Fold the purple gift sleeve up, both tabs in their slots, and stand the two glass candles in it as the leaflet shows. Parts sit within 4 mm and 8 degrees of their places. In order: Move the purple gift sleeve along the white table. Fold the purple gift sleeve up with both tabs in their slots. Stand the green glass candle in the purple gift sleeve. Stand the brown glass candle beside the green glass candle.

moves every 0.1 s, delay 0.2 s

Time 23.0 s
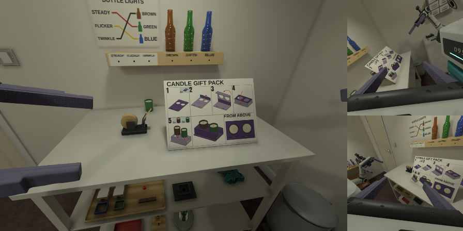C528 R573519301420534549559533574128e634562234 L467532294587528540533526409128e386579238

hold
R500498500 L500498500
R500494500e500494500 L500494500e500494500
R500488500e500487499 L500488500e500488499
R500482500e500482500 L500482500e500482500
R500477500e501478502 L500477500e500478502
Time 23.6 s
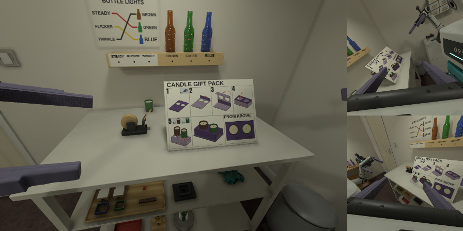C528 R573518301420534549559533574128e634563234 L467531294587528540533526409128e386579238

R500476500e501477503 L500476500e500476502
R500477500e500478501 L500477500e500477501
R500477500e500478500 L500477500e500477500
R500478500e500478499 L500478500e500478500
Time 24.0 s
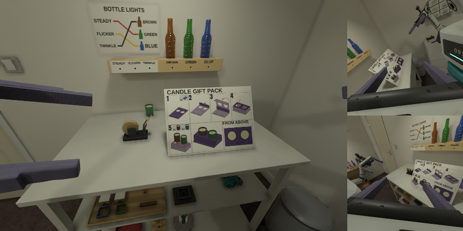C528 R573517301420534549559533574128e634562235 L467530294587528540533526409128e386579239

R500479500e500479499 L500479500e500479500
R500480500e500480500 L500480500e500480500
R500480500e500480500 L500479500e500480500
R500480500e500480500 L500479500e500480500
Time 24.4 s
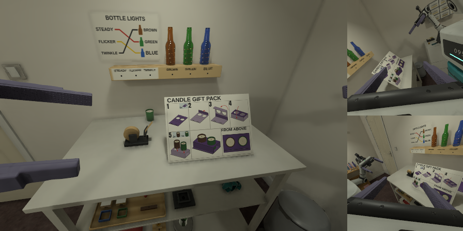C528 R573517301420534549559533574128e634562235 L467530294587528540533526409128e386578239

R500480500e500480500 L500480500e500480499
R500480500e500480500 L500480500e500480499
R500479500e500479500 L500479500e500479500
R500479500e500479499 L500480500e500480500
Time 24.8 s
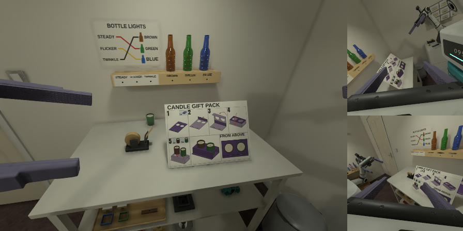C528 R573517301420534549559533574128e634562235 L467530294587528540533526409128e386579239

R500480500e500480499 L500480500e500480500
R500483500e499483498 L500483500e500483498
R500488500e498487496 L500488500e501487496
hold
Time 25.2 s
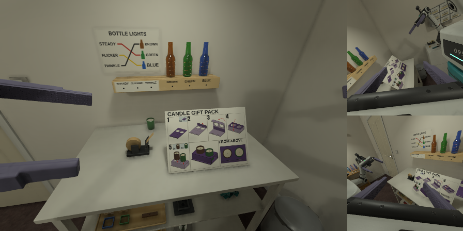C528 R573517301420534549559533574128e634562235 L467530294587528540533526409128e386578239

R500499500 L500499500
hold
hold
hold
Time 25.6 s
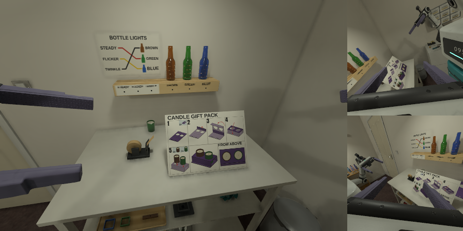C528 R573519301420534549559533574128e634563234 L467532294587528540533526409128e387579238

B500500499
B500500495
B500500487
B500500479
B500500472
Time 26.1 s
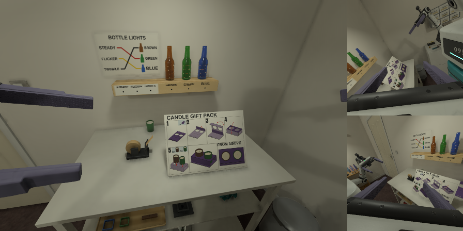C528 R573519301420534549559533574128e634562235 L467532294587528540533526409128e387579238

R501500500 L501500500 B500500465
B500500458
B500500452
B500500446
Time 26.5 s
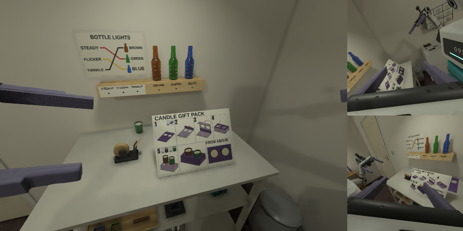C528 R573519301420534549559533574128e634562236 L467532294587528540533526409128e386579236

R500500499 B500500440
B500500435
B500500430
B500500427
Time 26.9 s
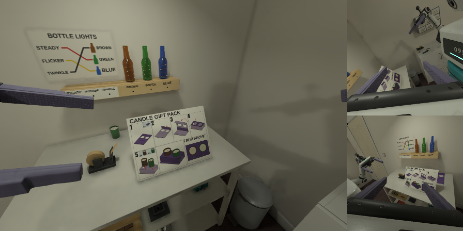C528 R574519301420534549559533574128e633563237 L467532294587528540533526409128e386579235

B500500424
B500500421
R501499500 B500500419
L501500500 B500500418
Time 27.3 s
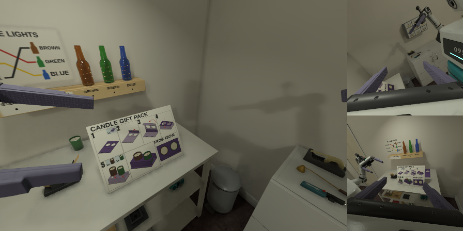C528 R573519301420534549559533574128e633563238 L467532294587528540533526409128e386579234

R500500500 B500500417
B500500417
B500500418
B500500420
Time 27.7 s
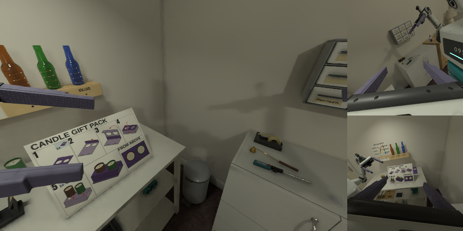C528 R574519301420534549559533574128e633563238 L467532294587528540533526409128e386579234

B500500423
B500500426
B500500429
B500500433
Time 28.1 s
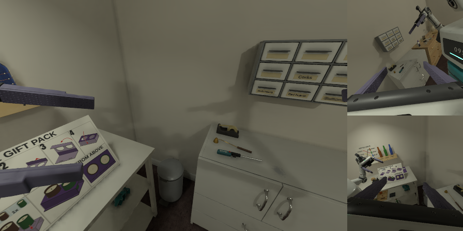C528 R574519301420534549559533574128e633563238 L467532294587528540533526409128e386579235

B500500438
L499500500 B500500444
B500500450
R499500500 B500500456
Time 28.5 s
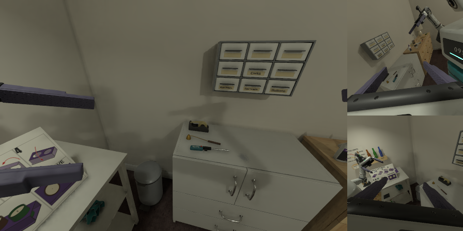C528 R574519301420534549559533574128e634563234 L467532294587528540533526409128e387579238

B500500462
B500500469
B500500476
B500500484
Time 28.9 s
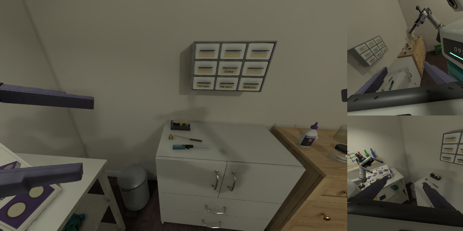C528 R574519301420534549559533574128e634563236 L467532294587528540533526409128e386579237

R499500501 L499499499 B500500492
B504500498
L499500500 B514500500
B529500501
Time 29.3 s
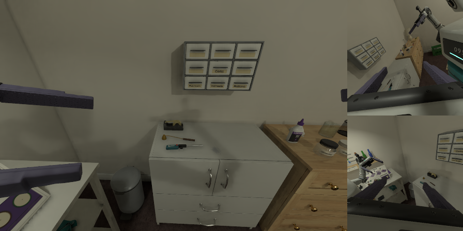C528 R573519301420534549559533574128e634563234 L467532294587528540533526409128e387579238

B543500501
B552500500
B557500500
B557500501
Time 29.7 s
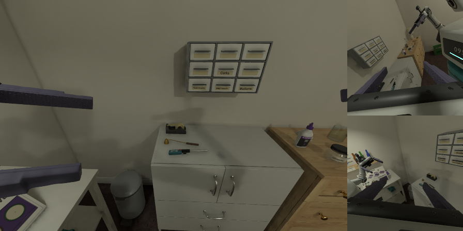C528 R573519301420534549559533574128e635562232 L467532294587528540533526409128e388579235

B552500501
B543500500
B530500500
B515500500
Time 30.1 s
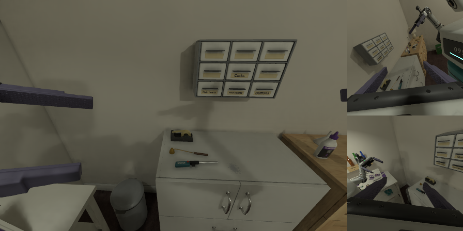C528 R573519301420534549559533574128e635562231 L467532294587528540533526409128e388579235

B504500502
B501500508
B502500517
B506500526
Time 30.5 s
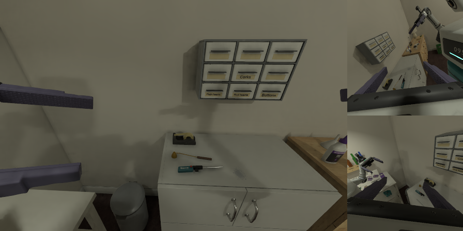C528 R573519301419534549559533574128e634562234 L467532294587528540533526409128e387579239

B508500534
R499500501 L499500500 B510500542
B512501549
B513501556
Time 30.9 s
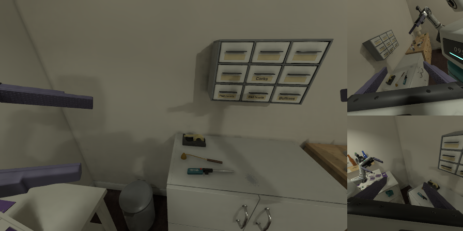C528 R573519301420534549559533574128e634562232 L467532294587528540533526409128e387579240

B514501562
R499500500 B515501567
B516501571
B517501575
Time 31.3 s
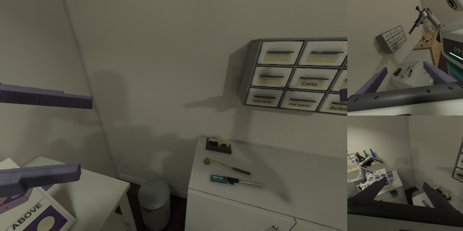C528 R573519302419534549559533574128e635562230 L467532294587528540533526409128e387579240

B518501578
B518501580
B518501581
L499500499 B518502582
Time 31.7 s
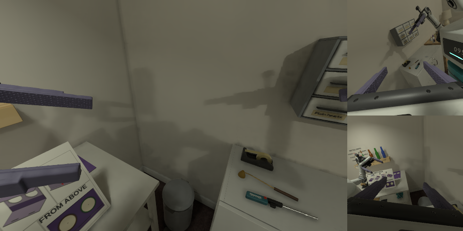C528 R573519302419534548559533574128e635562229 L467532294587528540533526409128e388579241

B518502581
B518501579
B517501576
B516501573
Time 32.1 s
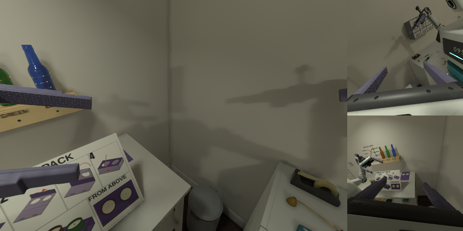C528 R573519302419534548558533574128e635562230 L466532294587528540533526409128e388579240

B515501569
L500500500 B515501564
B513501558
B511500551
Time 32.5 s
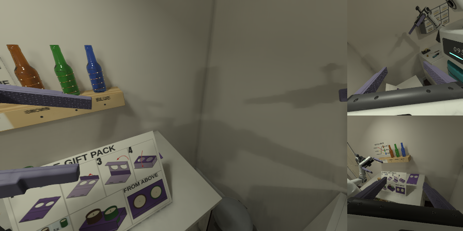C528 R573519302419534548558533574128e635562230 L466532294587528540533526409128e387579240

B510500544
R501500499 B509500537
R501500500 L501500501 B507500529
B504500520
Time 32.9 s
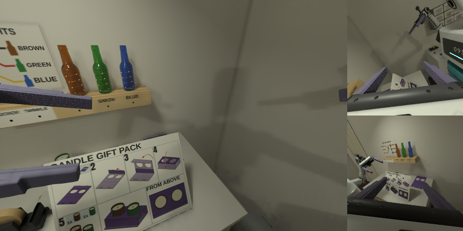C528 R573519302419534548559533574128e634562232 L467532294587528540533526409128e387579239

B502500512
R501500499 L501500499
hold
hold
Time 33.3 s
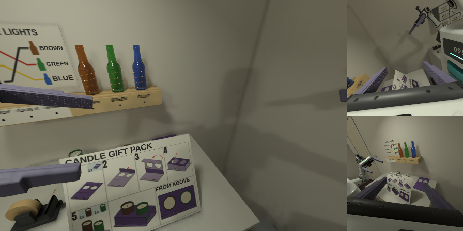C528 R573519302420534549559533574128e634562234 L467532294587528540533526409128e386579238

hold
hold
R494503511500501499460
R488507522499502498460
R483511532498502497460
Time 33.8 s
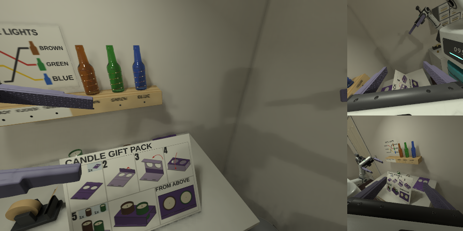C528 R573519301420534549559533574128e634562234 L467532294587528540533526409128e387579238

R480515538499503496500
R478520541499504496460
R478522542499504496461e503488519
R478525542499504495500
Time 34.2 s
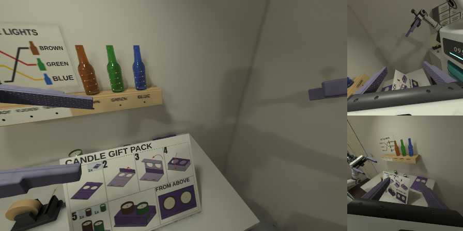C528 R566523314423539550562531572094e635558239 L467532294587528540533526409128e386579238

R478527542499505495500
R479529541499505496500
R479530540499504496500
R480531539499504496500
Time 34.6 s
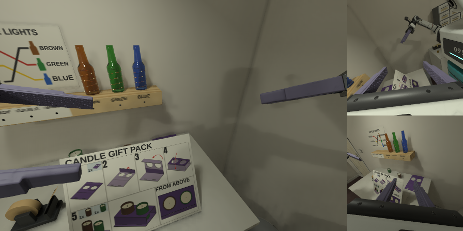C528 R556534333429545554568528567055e636551248 L467532294587528540533526409128e386579238

R481532539499505496500
R481532539499505496500
R481533538499504495500
R481534537499504495500
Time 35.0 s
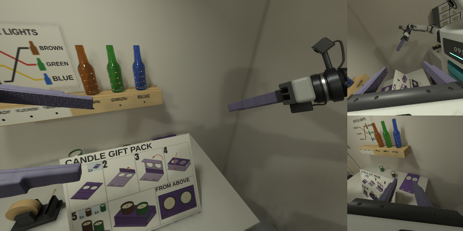C528 R547548350435551556574525563055e635546260 L467532294587528540533526409128e386579238

R482535537499505496500
R482535537499505496500
R482536537498504495500
R482536537498504495500
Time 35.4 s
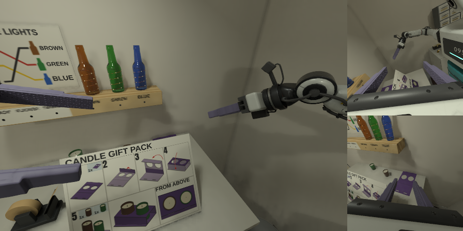C528 R538563366442556559579521558055e631545277 L467532294587528540533526409128e386579238

R483537536499505496500e478506535
R483537535499505496500e477504532
R483537535499504495500
R483538535499504495500
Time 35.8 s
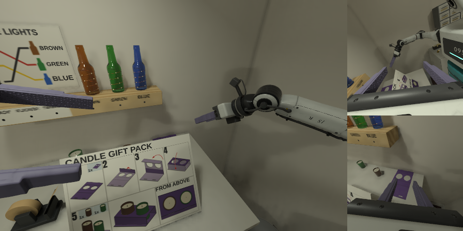C528 R530579381449562560583517553055e621548293 L467532294587528540533526409128e386579238

R484539534499505495500
R485539533499505496500
R485540533499505496500
R485541532499504495500
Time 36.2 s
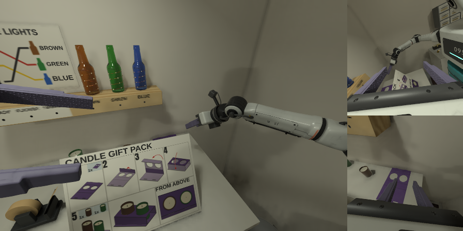C528 R522595396457567561587512548055e608552306 L467532294587528540533526409128e386579238

R485541531499504495500
R486542531499505496500
R487542530499505495500
R488540528500504495500
